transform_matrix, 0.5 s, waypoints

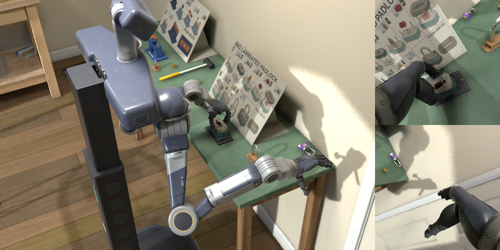R 497 -433 183, 50 -29 -82, 84 39 37, 96, tips 15 -12 123, 21 106 124, 4 106 125, -13 107 122, -28 104 102. L 416 101 63, 0 1 -100, -100 -2 0, 42, tips 15 -18 124, 24 -75 125, 6 -75 126, -10 -42 56, -22 -41 51. Base. Camera -298 -1254 1346, 30 71 -64, 90 -42 -5
right matrix: -0.217 0.841 0.496 0.497 0.874 0.394 -0.286 -0.433 -0.436 0.371 -0.820 0.183; gripper: 0.096; thumb: 0.015 -0.012 0.123; index: 0.021 0.106 0.124; middle: 0.004 0.106 0.125; ring: -0.013 0.107 0.122; little: -0.028 0.104 0.102
left matrix: 0.022 -1.000 -0.003 0.416 -1.000 -0.022 0.009 0.101 -0.009 0.003 -1.000 0.063; gripper: 0.042; thumb: 0.015 -0.018 0.124; index: 0.024 -0.075 0.125; middle: 0.006 -0.075 0.126; ring: -0.010 -0.042 0.056; little: -0.022 -0.041 0.051
base: 0.000 0.000 0.000

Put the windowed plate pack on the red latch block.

right matrix: -0.217 0.841 0.496 0.496 0.873 0.394 -0.286 -0.434 -0.436 0.371 -0.820 0.183
left matrix: 0.022 -1.000 -0.003 0.415 -1.000 -0.022 0.009 0.101 -0.009 0.002 -1.000 0.053; gripper: 0.027; thumb: 0.017 -0.047 0.116; index: 0.023 -0.060 0.122; middle: 0.005 -0.060 0.121; little: -0.021 -0.040 0.051
